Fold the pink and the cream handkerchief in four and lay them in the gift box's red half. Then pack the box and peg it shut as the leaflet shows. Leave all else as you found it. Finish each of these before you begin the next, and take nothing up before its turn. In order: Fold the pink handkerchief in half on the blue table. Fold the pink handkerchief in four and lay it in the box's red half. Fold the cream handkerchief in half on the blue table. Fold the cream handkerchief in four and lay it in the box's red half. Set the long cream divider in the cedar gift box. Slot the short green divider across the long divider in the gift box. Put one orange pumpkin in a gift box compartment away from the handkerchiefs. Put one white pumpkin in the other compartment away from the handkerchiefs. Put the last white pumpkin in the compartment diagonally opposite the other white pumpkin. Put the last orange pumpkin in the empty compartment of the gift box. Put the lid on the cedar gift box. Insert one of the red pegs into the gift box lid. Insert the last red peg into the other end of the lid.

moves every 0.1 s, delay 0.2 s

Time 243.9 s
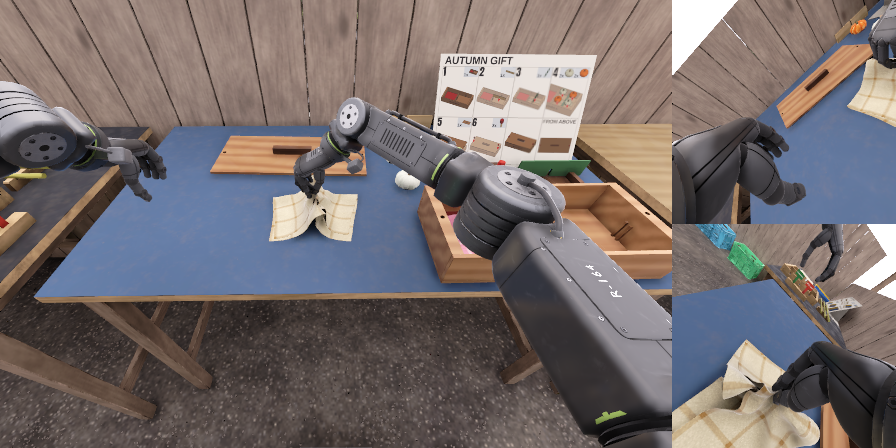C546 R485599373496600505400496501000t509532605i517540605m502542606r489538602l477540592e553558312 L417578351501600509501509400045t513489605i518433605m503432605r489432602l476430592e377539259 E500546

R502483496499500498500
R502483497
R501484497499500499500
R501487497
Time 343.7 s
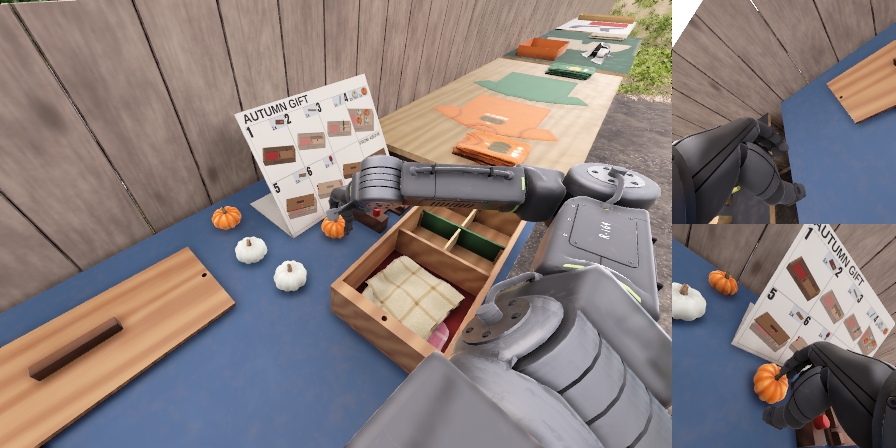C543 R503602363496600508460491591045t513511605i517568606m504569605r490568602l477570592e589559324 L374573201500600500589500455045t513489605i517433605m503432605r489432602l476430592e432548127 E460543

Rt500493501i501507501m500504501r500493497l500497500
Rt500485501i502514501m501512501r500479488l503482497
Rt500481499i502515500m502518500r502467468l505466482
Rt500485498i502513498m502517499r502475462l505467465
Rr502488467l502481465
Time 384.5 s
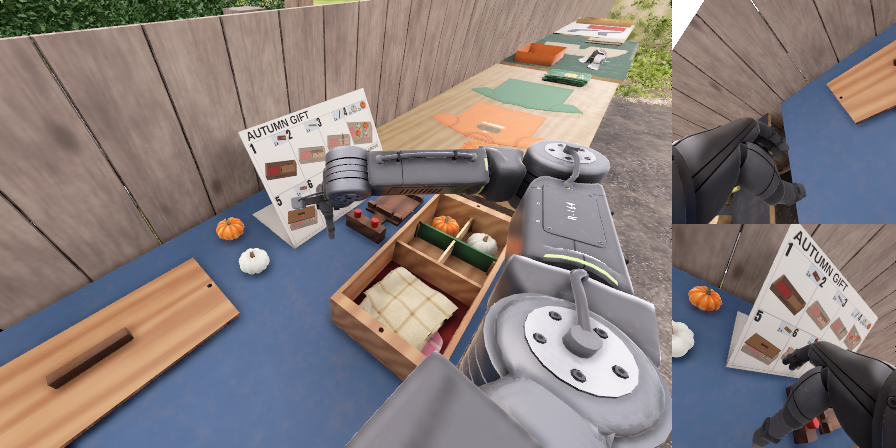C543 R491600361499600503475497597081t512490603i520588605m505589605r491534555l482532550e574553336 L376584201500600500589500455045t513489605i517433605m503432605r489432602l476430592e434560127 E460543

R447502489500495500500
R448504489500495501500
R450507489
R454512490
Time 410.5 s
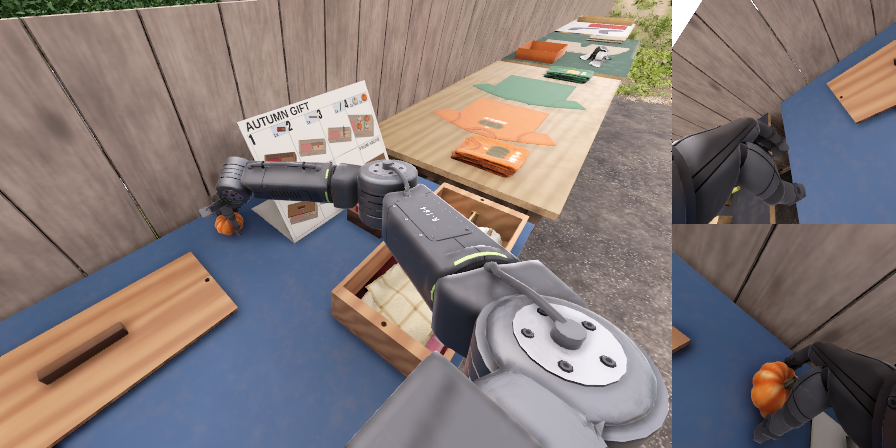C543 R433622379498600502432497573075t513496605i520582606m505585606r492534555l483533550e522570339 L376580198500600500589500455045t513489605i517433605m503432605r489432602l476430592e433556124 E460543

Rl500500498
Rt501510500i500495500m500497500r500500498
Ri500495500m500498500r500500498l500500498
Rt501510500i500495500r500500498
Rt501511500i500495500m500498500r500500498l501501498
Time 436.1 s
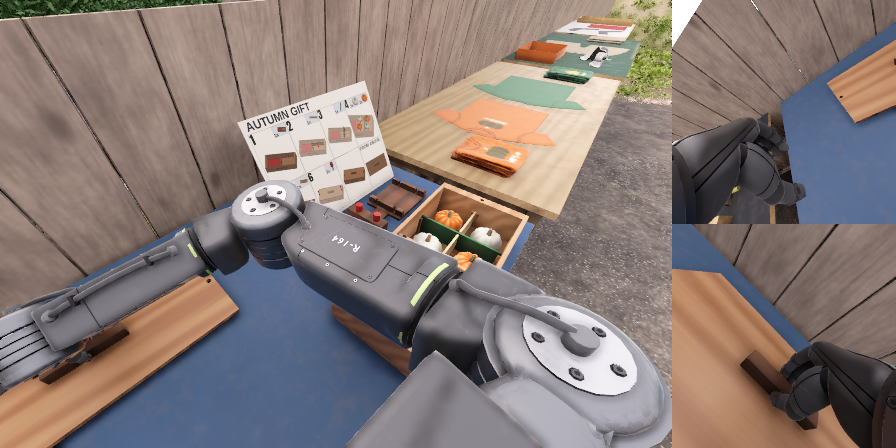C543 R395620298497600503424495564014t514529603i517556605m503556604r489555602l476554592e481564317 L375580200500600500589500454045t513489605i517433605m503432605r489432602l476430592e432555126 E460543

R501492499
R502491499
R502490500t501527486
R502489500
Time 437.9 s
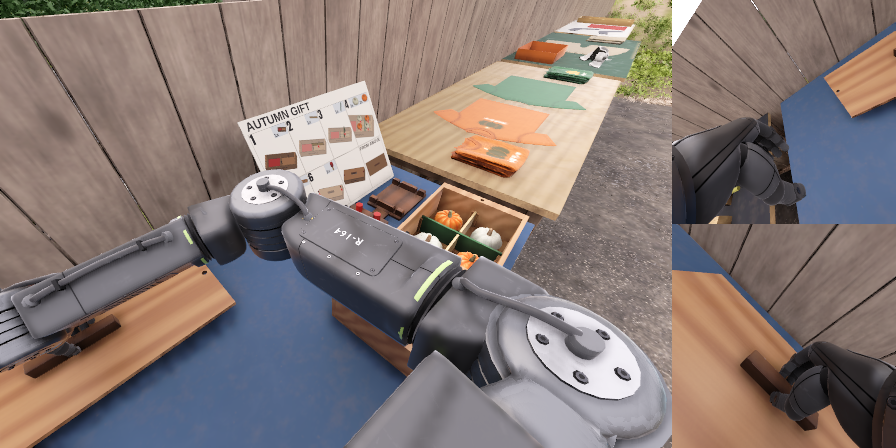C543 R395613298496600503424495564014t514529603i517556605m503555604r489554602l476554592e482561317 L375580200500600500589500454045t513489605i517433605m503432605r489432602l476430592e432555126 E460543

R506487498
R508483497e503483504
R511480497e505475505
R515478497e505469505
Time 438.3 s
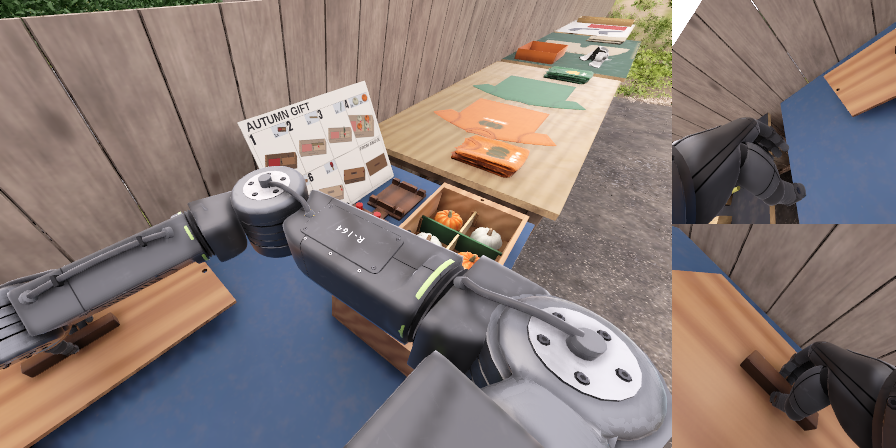C543 R396609297496600503424495564014t514529603i517556605m503555604r489554602l476554592e482559318 L375580200500600500589500454045t513489605i517433605m503432605r489432602l476430592e432555126 E460543

R519476497e510465507
R524474497500499500500e512461507
R528474498e516457507
R532474500e520453506
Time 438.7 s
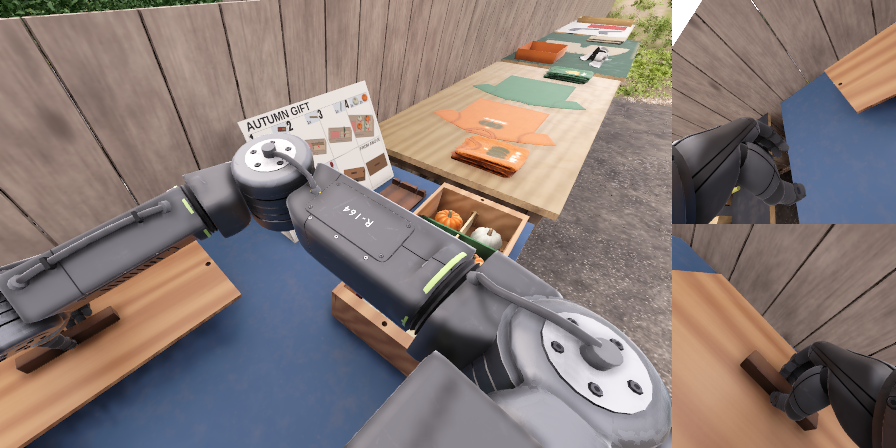C543 R402602295496600504423495563014t514529603i517556605m503555604r489554602l476554592e486548320 L376581199500600500589500455045t513489605i517433605m503432605r489432602l476430592e434556125 E460543

R536476502e524453505
R541477504e529461508
R544479506t500527487m501493497r501497499e533465510
R546481509e537468510
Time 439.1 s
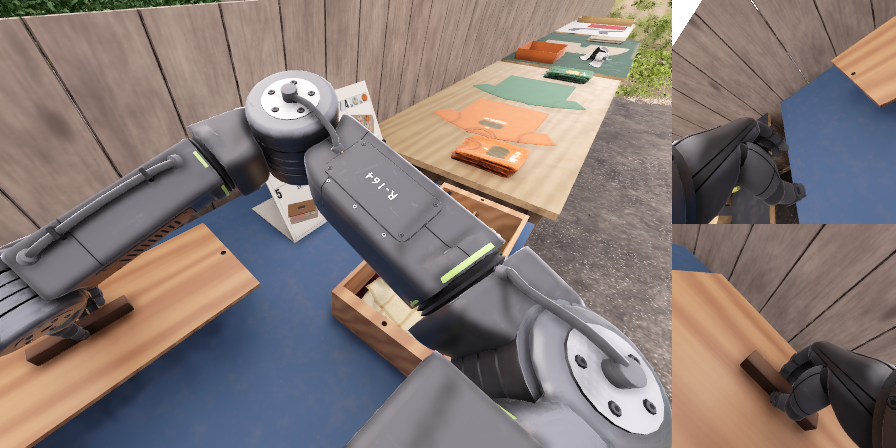C543 R414594295495600504423494563014t514529603i517556605m503555604r489554602l476554592e494532323 L376580198500600500589500455045t513489605i517433605m503432605r489432602l476430592e433556125 E460543

R547484513499499499500e541474512
R547486516e545483515
R547488520e548491517
R546490523e550496517
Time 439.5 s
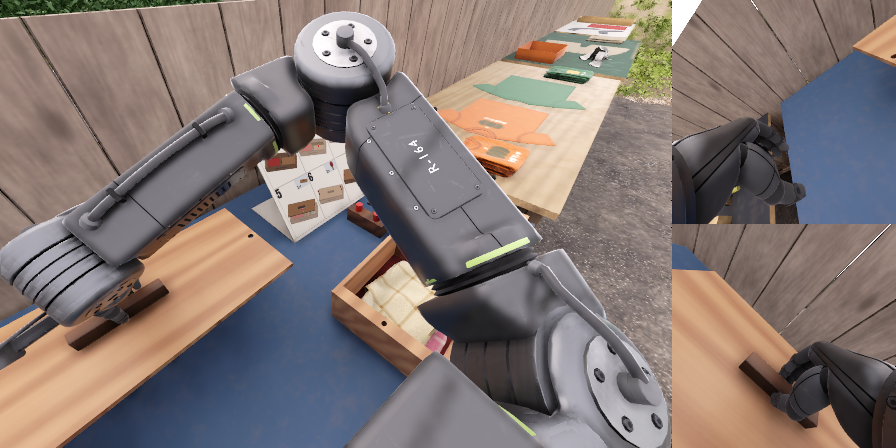C543 R429589299496600503422495562014t512528603i518555605m504555604r490555602l476554592e508523327 L376580198500600500589500455045t513489605i517433605m503432605r489432602l476430592e433556125 E460543

R545492525e552500516
R544494528500499500500t503528486i499483494e555503514
R544496529
R543497530
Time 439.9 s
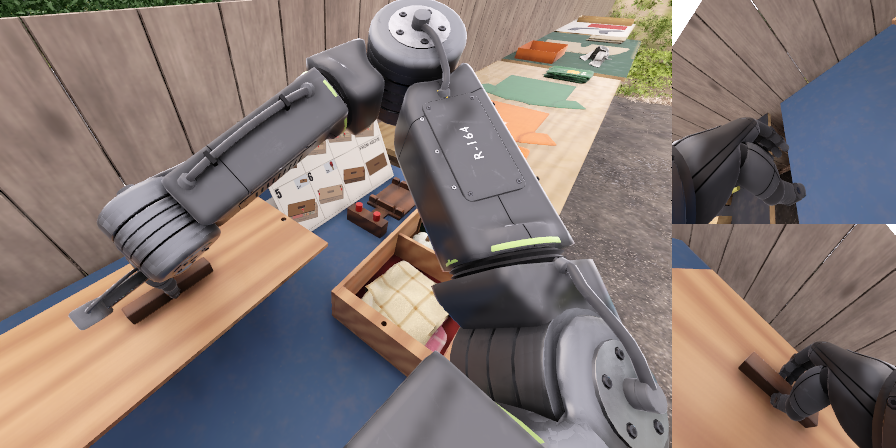C543 R445586308496600502422495562014t512528603i517555605m504555604r490555602l476554592e526522333 L376580198500600500589500455045t513489605i517433605m503432605r489432602l476430592e433556125 E460543

R543498530
R542498531500499499500
R542498532
R541498532
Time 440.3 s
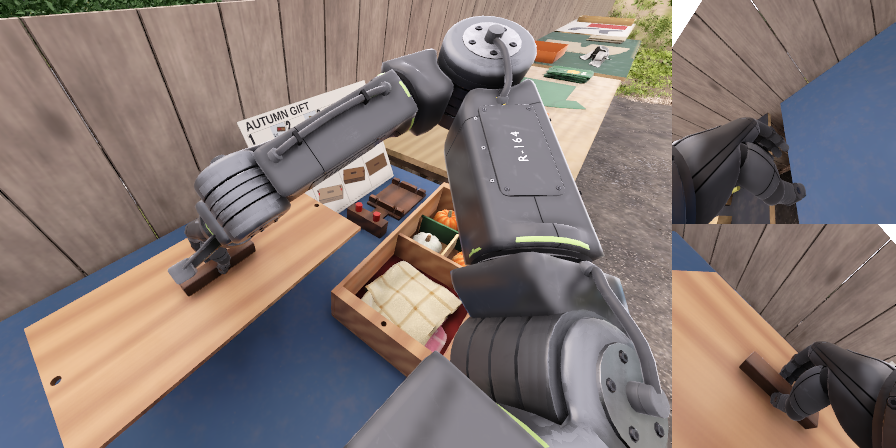C543 R459586318495600502421495561014t512529603i517556605m504556604r490555602l476554592e547527336 L376580198500600500589500455045t513489605i517433605m503432605r489432602l476430592e433556124 E460543

R541498531
R541498531
R541498531
R541498532501499500500
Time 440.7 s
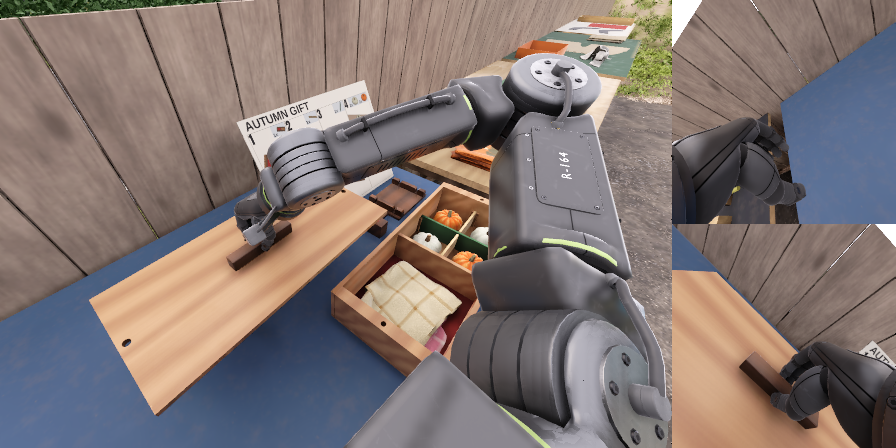C543 R473585329496600502421495561014t512529603i517556605m504556604r490555602l476554592e568536333 L376580198500600500589500455045t513489605i517433605m503432605r489432602l476430592e433556124 E460543

R540499532
R541499531
R541499529
R542499528
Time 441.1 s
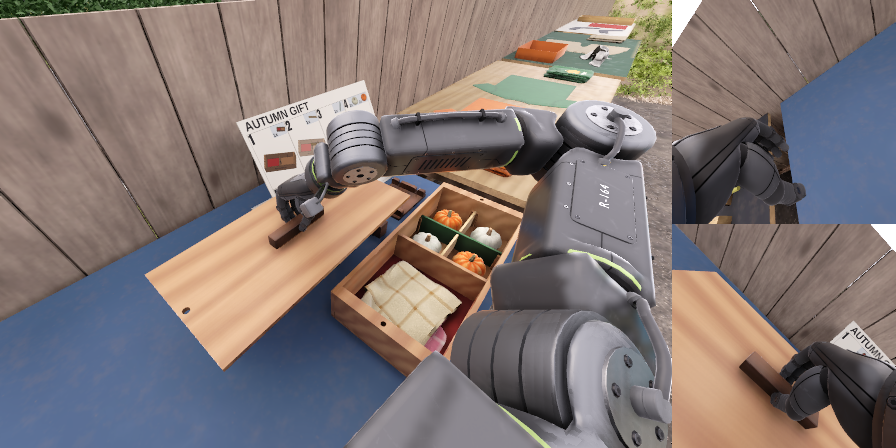C543 R488585341495600503420495560014t512529603i517556605m504556604r490555602l476554592e584547326 L376580199500600500589500455045t513489605i517433605m503432605r489432602l476430592e433556124 E460543

R544500526
R546500523500499499500
R547501520e524529472
R548501516e520532472
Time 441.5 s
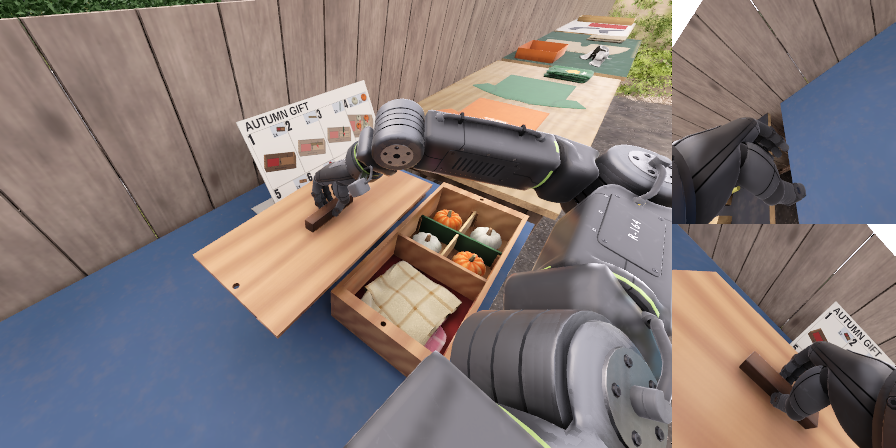C543 R503586350496600503420495560014t512529603i517556605m504556604r490555602l476554592e595557317 L376580199500600500589500455045t513489605i517433605m503432605r489432602l476430592e433556124 E460543

R548501513e517531472
R549502508500499500500e518525468
R549503504t504528486i500482493r500497500e518518466
R549503499e519511463
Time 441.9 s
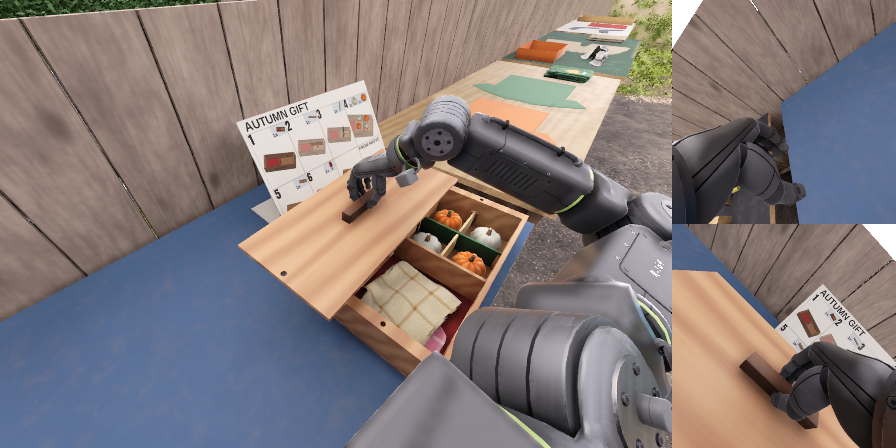C543 R520587355495600502419495559014t512529603i517556605m504556604r490555602l476554592e602568306 L376580199500600500589500455045t513489605i517433605m503432605r489432602l476430592e432556124 E460543

R548503495e518505462
R545503490r500496499e518500460
R541504485e517496458
R537504481e515491458
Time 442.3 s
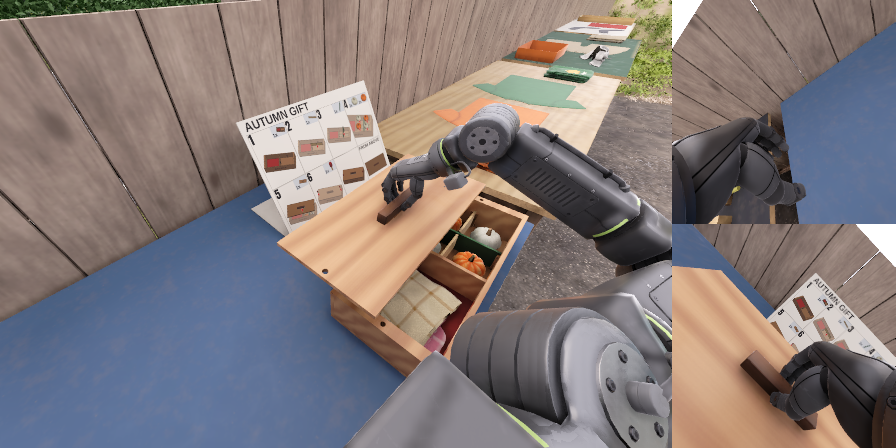C543 R537588355495600502420495559014t513529603i516556605m504556604r490555603l476554592e607571292 L374580200500600500589500454045t513489605i517433605m503432605r489432602l476430592e431555125 E460543

R532504479e514488457
R528505479e510488461
R524505480e507495464
R521507483e504501469
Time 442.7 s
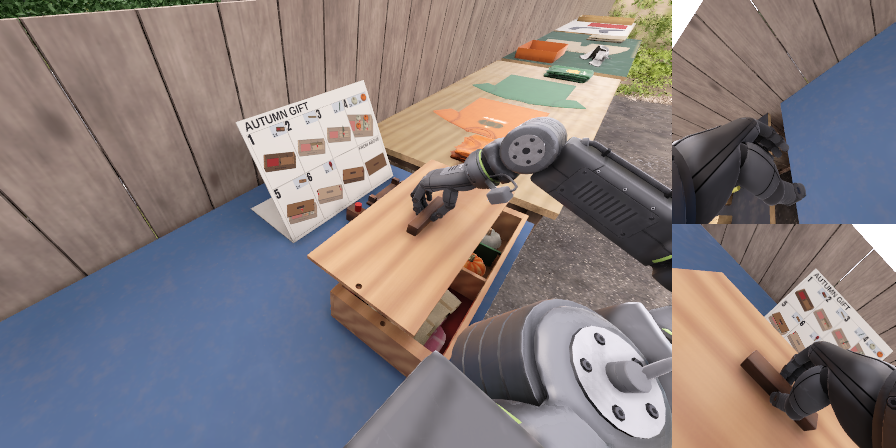C543 R549590348496600503419495559014t513529603i516556605m504555604r489554602l476554592e613568278 L376580198500600500589500455045t513489605i517433605m503432605r489432602l476430592e432556125 E460543

R517509486
R512510490
R508510493
R504508496
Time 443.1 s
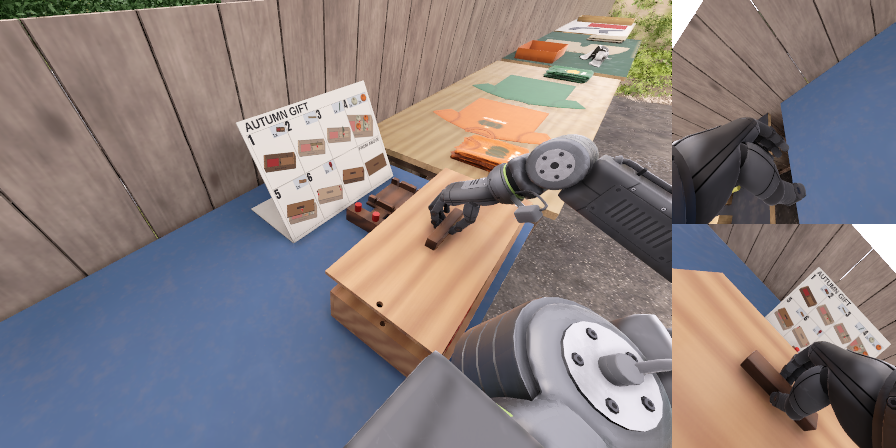C543 R555593343496600503420495559014t513529603i516556605m504555604r489554602l476554592e613568268 L374579200500600500589500454045t513489605i517433605m503432605r489432602l476430592e431555126 E460543

R501506498
R500503499
hold
R500499500
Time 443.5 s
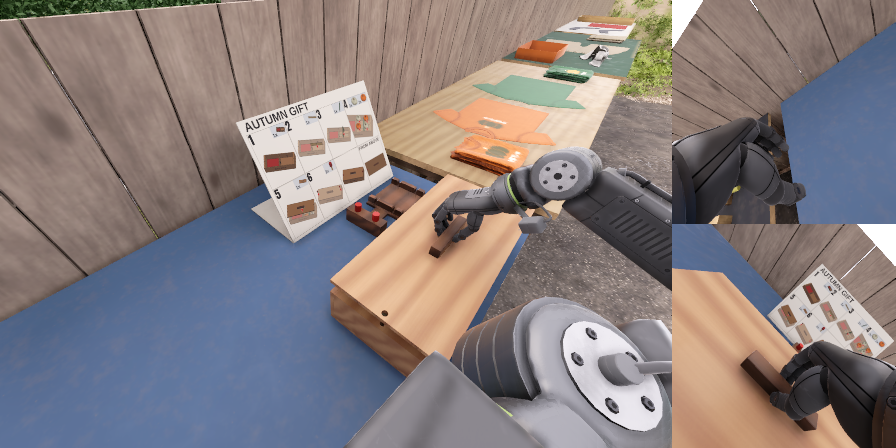C543 R556596342496600502420495559014t513529603i516556605m504555604r489554602l476554592e613569266 L374580200500600500589500454045t513489605i517433605m503432605r489432602l476430592e431555126 E460543

hold
hold
hold
hold
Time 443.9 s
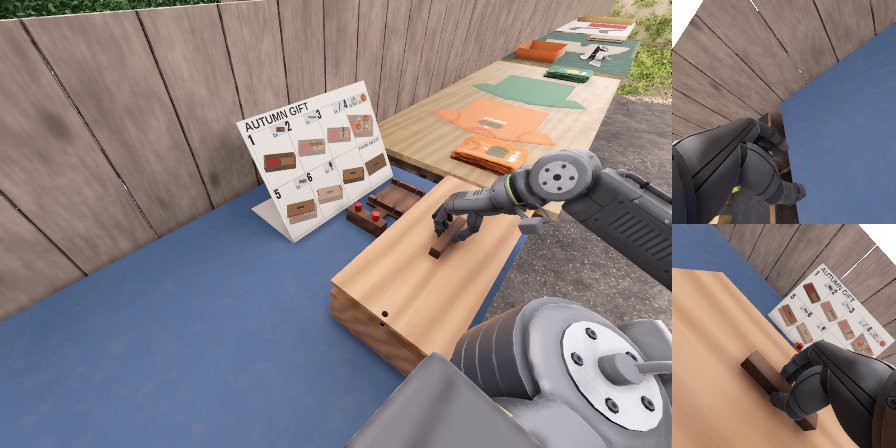C543 R556596342496600502420495559014t513529603i516556605m504555604r489554602l476554592e613569266 L374580200500600500589500454045t513489605i517433605m503432605r489432602l476430592e431555126 E460543

R498499500
hold
hold
hold
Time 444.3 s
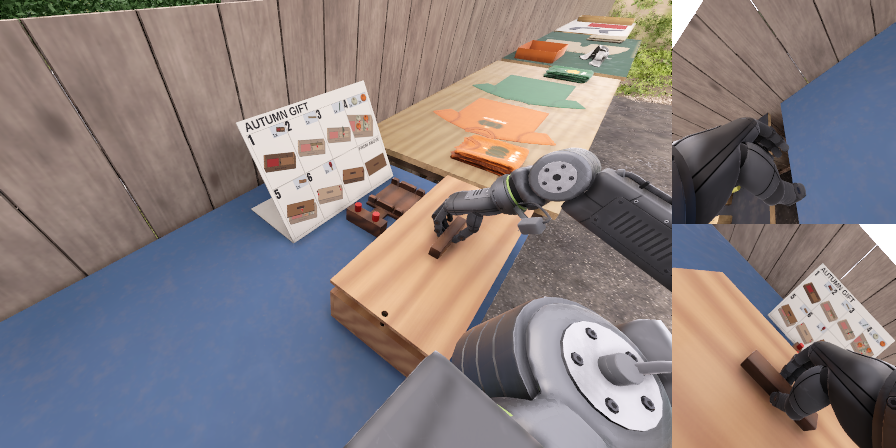C543 R556596342496600502420495559014t513529603i516556605m504555604r489554602l476554592e613569266 L374580200500600500589500454045t513489605i517433605m503432605r489432602l476430592e431555126 E460543

hold
R500500500500499500500
R499500500500499499500
R499501500t502528486m500493497r501496499
R499501499500500498500
R499502499
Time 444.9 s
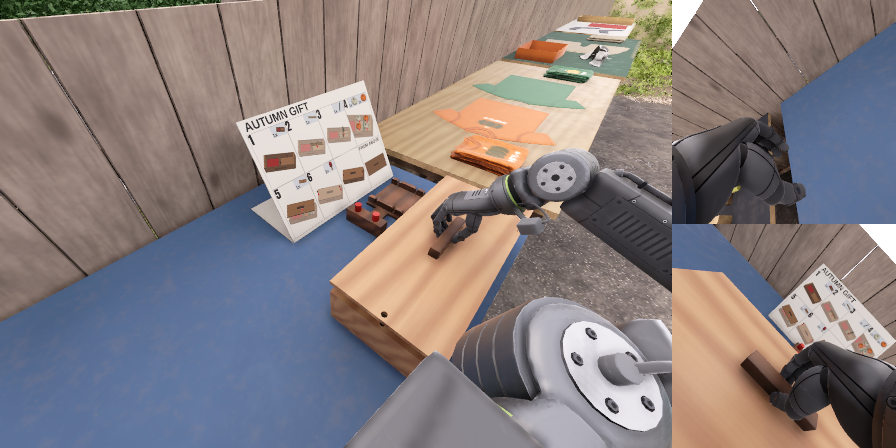C543 R556596342496600502419496559014t513529603i516556605m504555604r489554602l476554592e613569266 L374580200500600500589500454045t513489605i517433605m503432605r489432602l476430592e431555126 E460543

hold
R500501500501499499500
R500501500
R500501500
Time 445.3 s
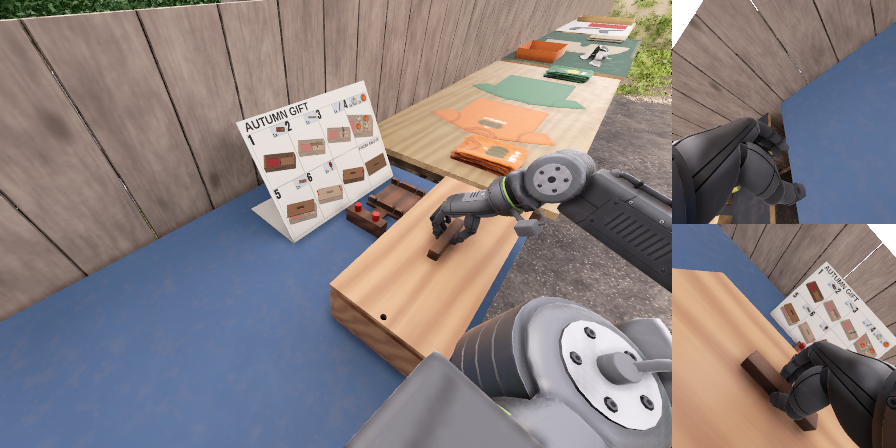C543 R556597341498600502419497558014t513529603i516556605m504555604r490554602l476554592e613568266 L374580200500600500589500454045t513489605i517433605m503432605r489432602l476430592e431555126 E460543

R499500500500500500500
hold
hold
R500499500
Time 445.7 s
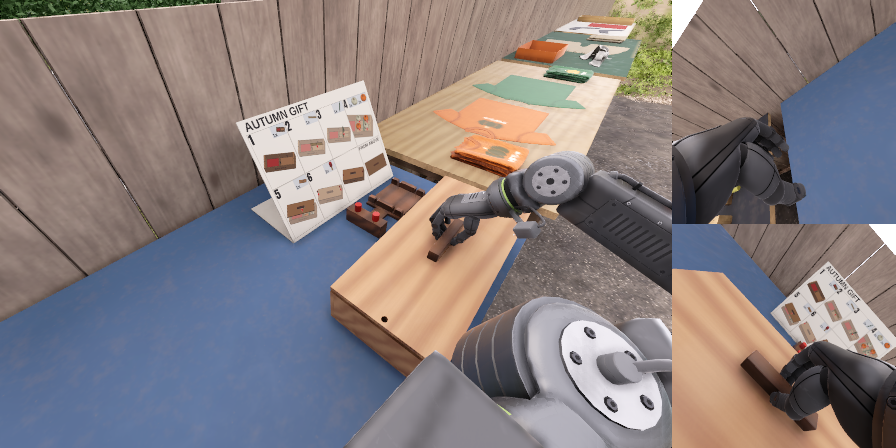C543 R556598342498600503419497558014t513529603i516556605m504555604r490554602l476554592e613568266 L374580200500600500589500454045t513489605i517433605m503432605r489432602l476430592e431555126 E460543

hold
hold
hold
R500500500
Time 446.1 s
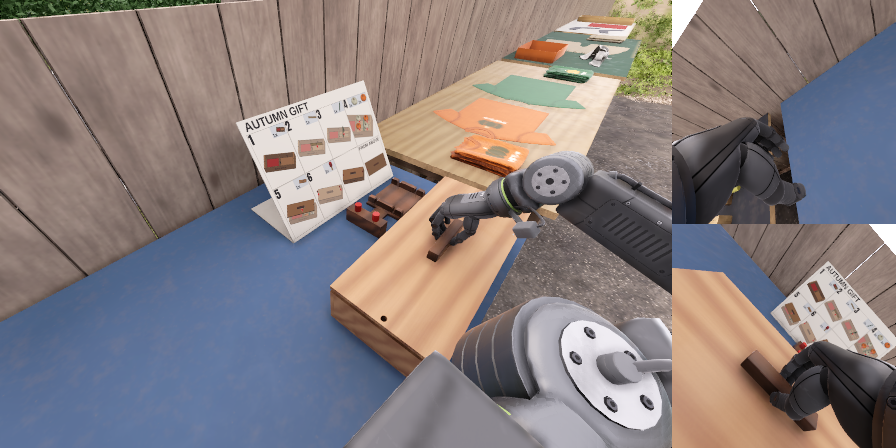C543 R556598342498600503419497558014t513529603i516556605m504555604r490554602l476554592e613568266 L374580200500600500589500454045t513489605i517433605m503432605r489432602l476430592e431555126 E460543

R500501500
R500501500
R500501500
R500501500
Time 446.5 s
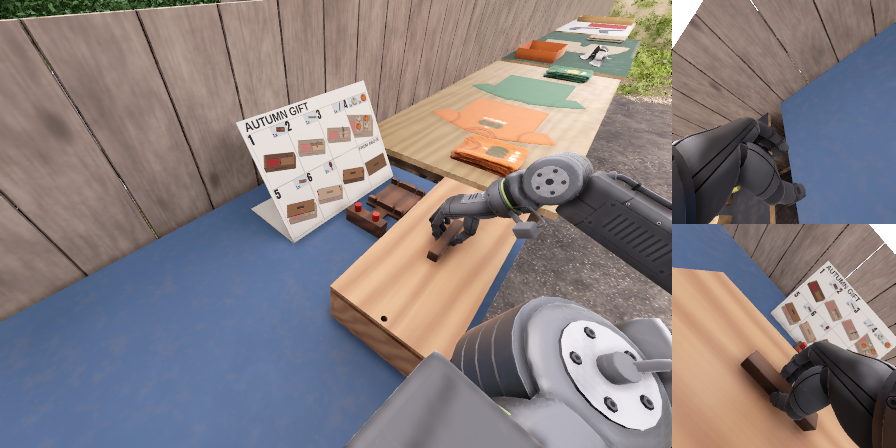C543 R556598342498600503419497558014t513529603i516556605m504555604r490554602l476554592e613568266 L374580200500600500589500454045t513489605i517433605m503432605r489432602l476430592e431555126 E460543

R500502500
R500502500
R500502500
hold
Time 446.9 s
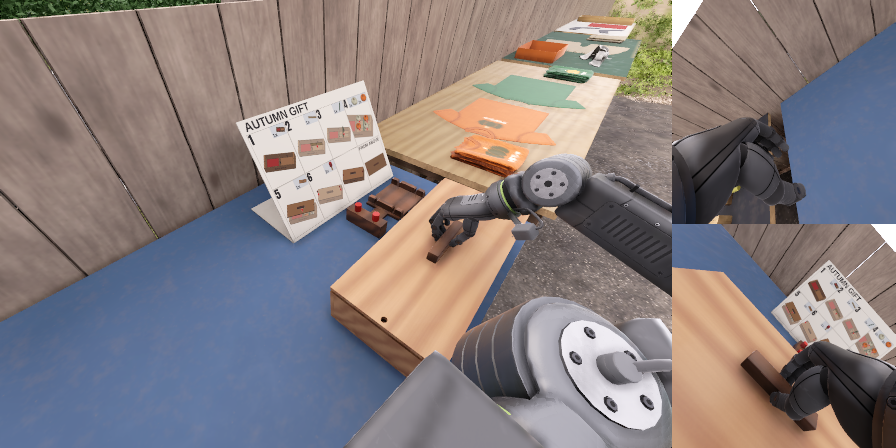C543 R556599342498600503419497558014t513529603i516556605m504555604r490554602l476554592e613568266 L374580200500600500589500454045t513489605i517433605m503432605r489432602l476430592e431555126 E460543

R500501500t501528486i501481493m500494498r500496499
R500501499
R499501499
R499501499
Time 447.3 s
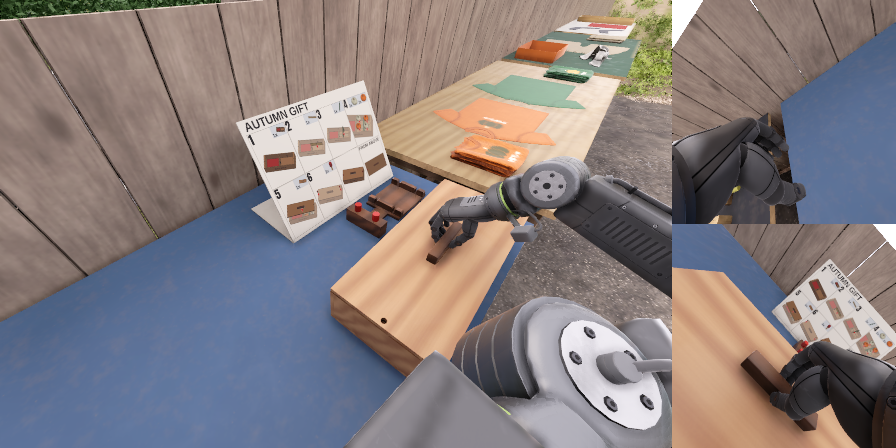C543 R556600342498600503419497558014t513529603i518556605m503555604r490554602l476554592e613568266 L374580200500600500589500454045t513489605i517433605m503432605r489432602l476430592e431555126 E460543

R500502500
R500503500
R500499500
hold
hold
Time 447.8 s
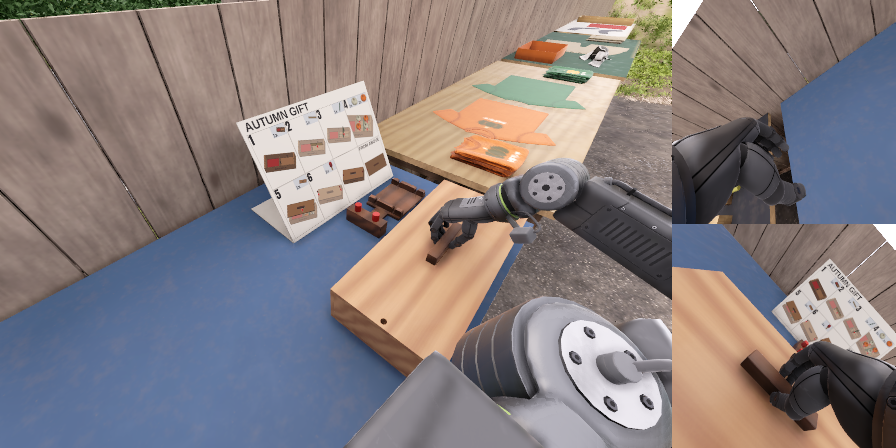C543 R556600342498600503419497558014t513529603i518556605m503555604r490554602l476554592e613568266 L374580200500600500589500454045t513489605i517433605m503432605r489432602l476430592e431555126 E460543

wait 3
R500500500t500516494i499490497m500496499r500498499
Rt500502500i500499500m500499500r500499500
Rt500499500i500501500m500501500r500501500l500501500
Rt500499500i500501500m500502500r500502500l500502500
Rt500498500i500502500m500502500r500503500l500503500
Ri500502500m500503500r500503500l500503500
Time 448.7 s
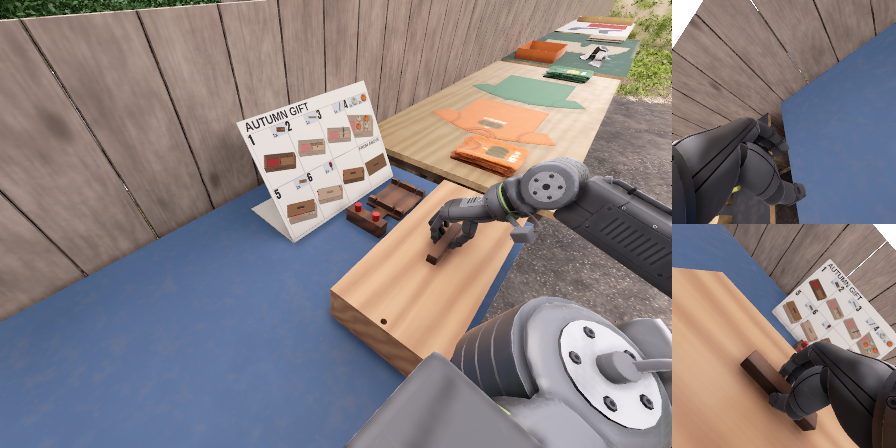C543 R556600342498600503419497558018t514527604i518558605m503557605r490556603l476555592e613568266 L374580200500600500589500454045t513489605i517433605m503432605r489432602l476430592e431555126 E460543

Rt500498500m500502500
Rt500497500m500499500r500502500l500503500
Rt499492500i500504500m500503500r500505500l500507500
Ri500502500
Rt499494501
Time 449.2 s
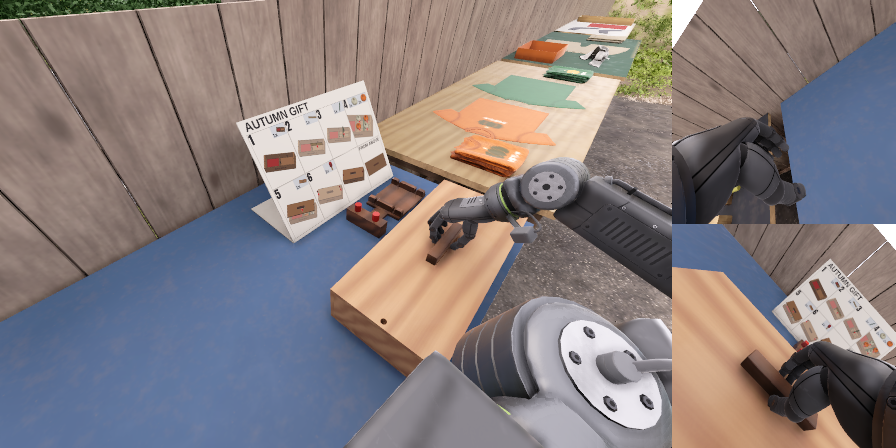C543 R556600342498600503419497558024t513523604i518561605m503559605r489560603l476560592e613568266 L374580200500600500589500454045t513489605i517433605m503432605r489432602l476430592e431555126 E460543

hold
R500499500t500496501i499502500m500503501r500503499l500503500
R500497500t500497500
R500495500
R499494500i500501500
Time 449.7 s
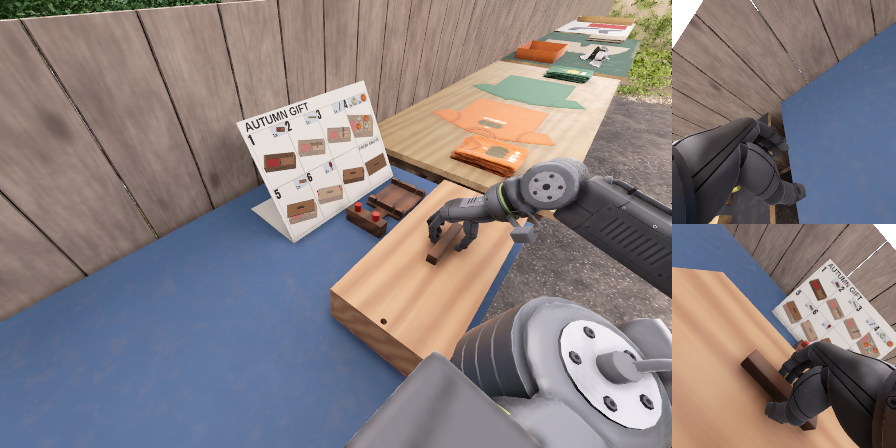C543 R556600342498600503419497558035t512516605i518563605m503563605r489564602l476566592e613568266 L374580200500600500589500454045t513489605i517433605m503432605r489432602l476430592e431555126 E460543

R499491501500501500500
R498486502
R498486503500502500500
R498490502
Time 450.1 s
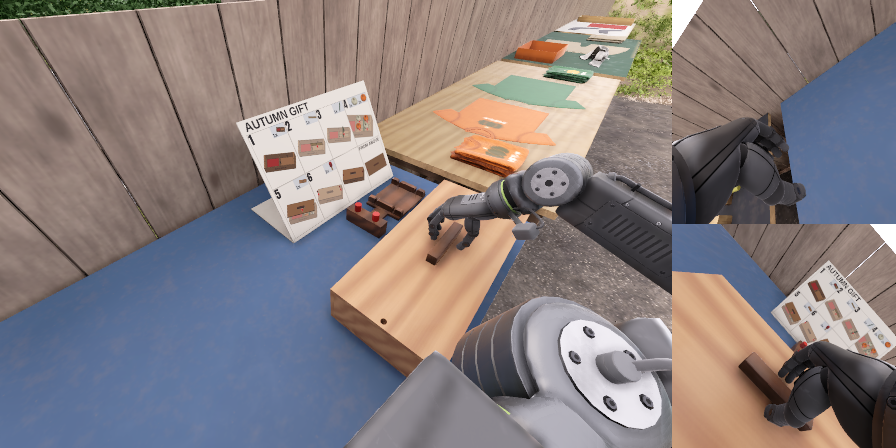C543 R556597342498600503419497559037t512514604i518564605m503565606r489565602l476567592e613567267 L374580200500600500589500454045t513489605i517433605m503432605r489432602l476430592e431555126 E460543

hold
hold
hold
R496493507500501501500
